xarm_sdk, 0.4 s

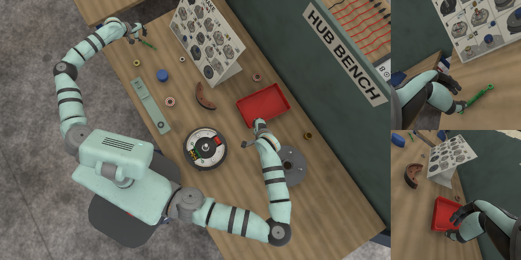R 489 -333 156, 0 0 -100, 93 36 0, 16, tips 13 25 105, 20 53 105, 5 54 106. L 667 376 56, -1 -17 -99, -100 3 0, 23, tips 13 -22 105, 20 -58 105, 6 -58 106. Base. Camera 177 -212 1235, 16 9 -98, 49 -87 0
right.set_servo_cartesian([489.1, -333.2, 156.2, -179.9, -0.2, 110.9])
right.set_gripper_position(165)
right.move_thumb(12.9, 25.0, 104.6)
right.move_index(20.3, 52.9, 105.0)
right.move_middle(5.2, 53.6, 105.6)
left.set_servo_cartesian([667.3, 376.4, 55.7, 180.0, -9.9, -91.8])
left.set_gripper_position(247)
left.move_thumb(12.8, -21.6, 104.6)
left.move_index(19.9, -57.6, 105.4)
left.move_middle(5.5, -57.5, 105.7)
base.move(0.0, 0.0, 0.0)

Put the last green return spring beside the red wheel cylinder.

right.set_servo_cartesian([490.8, -341.7, 152.1, -179.8, -0.2, 109.9])
right.move_thumb(12.2, 24.8, 104.7)
right.move_middle(5.1, 53.2, 105.6)
left.set_servo_cartesian([667.3, 376.8, 53.0, 180.0, -9.8, -91.8])
left.set_gripper_position(249)
left.move_thumb(13.0, -21.0, 104.7)
left.move_index(19.9, -57.3, 105.4)
left.move_middle(5.5, -57.8, 105.9)
base.move(0.2, 0.0, 0.0)
